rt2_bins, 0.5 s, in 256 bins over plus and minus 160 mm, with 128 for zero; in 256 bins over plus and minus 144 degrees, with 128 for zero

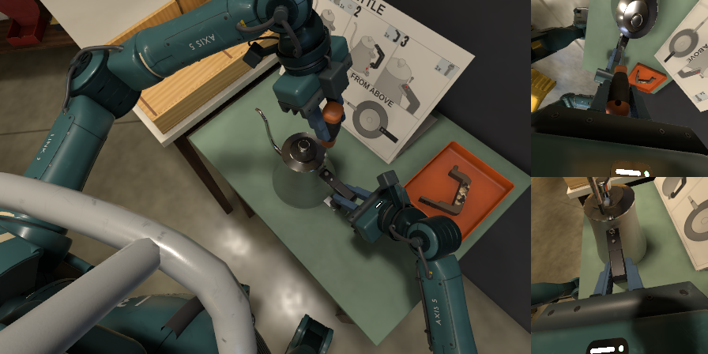R 438 -82 122, 30 73 -61, 92 -38 0, 22. L 459 -25 336, -8 -35 -93, 97 -23 0, 33. Base. Camera 181 -96 782, 32 26 -91, 42 -90 -11

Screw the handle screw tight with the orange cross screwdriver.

0 128 128 128 128 128 128 255 127 125 120 128 128 128 252 128 128 128
